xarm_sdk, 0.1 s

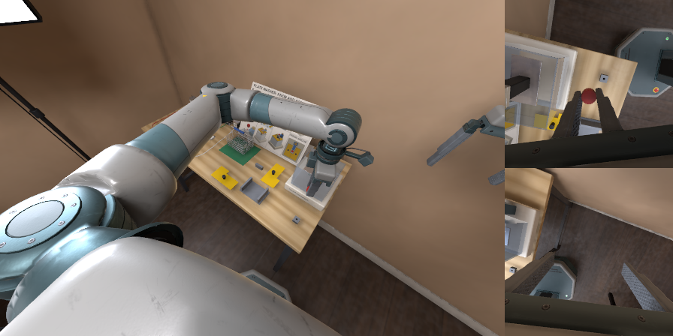R 648 -337 315, 0 0 -100, 0 -100 0, 128. L 493 3 177, 0 0 -100, -98 -19 0, 26. Base. Head 28 51. Camera 124 34 677, 55 30 -78, 47 -88 0
right.set_servo_cartesian([647.8, -336.9, 315.0, -179.9, 0.1, 0.0])
right.set_gripper_position(850)
left.set_servo_cartesian([493.0, 3.3, 176.8, 179.8, 0.0, -79.1])
left.set_gripper_position(176)
base.move(0.0, 0.0, 0.0)
head.move(28.2, 50.8)

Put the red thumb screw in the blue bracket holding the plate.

right.set_servo_cartesian([647.7, -336.9, 315.1, -180.0, 0.1, 0.0])
left.set_servo_cartesian([520.4, 1.7, 198.0, 180.3, 0.2, -68.1])
left.set_gripper_position(110)
base.move(0.1, 0.0, 0.0)
